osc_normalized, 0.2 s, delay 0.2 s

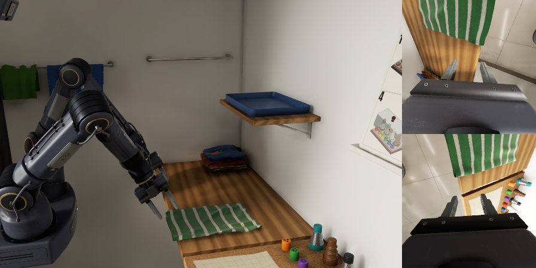R 494 -124 132, 49 -15 -86, 87 0 50, 55. L 498 132 131, 49 15 -86, -87 -1 -49, 54. Base. Camera 356 -1278 729, 21 94 -27, 98 -22 -1

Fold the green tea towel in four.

[-0.048, 0.025, -0.033, -0.024, -0.177, -0.014, 0.08, -0.062, -0.018, -0.019, 0.027, -0.183, 0.025, 0.07, 0.000, 0.000, 0.000]
